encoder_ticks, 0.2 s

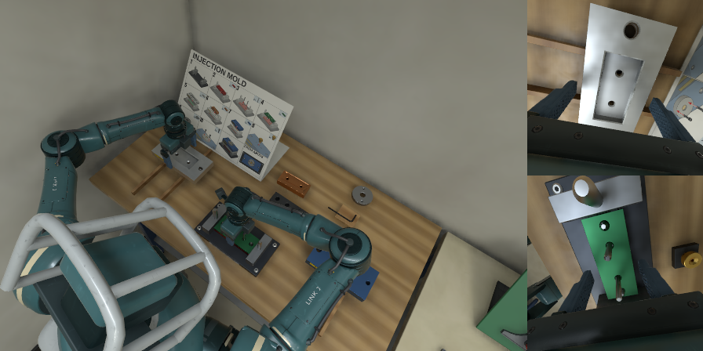R joints 99 18 -109 108 93 -73 7, 381 -23 62, 0 0 -100, 99 -16 0, 68. L joints 85 46 -91 78 87 -85 -67, 542 292 61, 0 0 -100, 99 -16 0, 110. Torso joints 403. Base. Camera 29 -206 1042, 50 18 -85, 45 -89 7
3175,2257,813,3274,3112,1223,2124,68,3013,2569,1016,2940,3043,1085,1291,110,403,0,0,2048

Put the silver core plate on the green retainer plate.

3212,2346,819,3353,3128,1205,2127,68,2991,2564,1012,2931,3031,1106,1289,110,403,0,0,2048
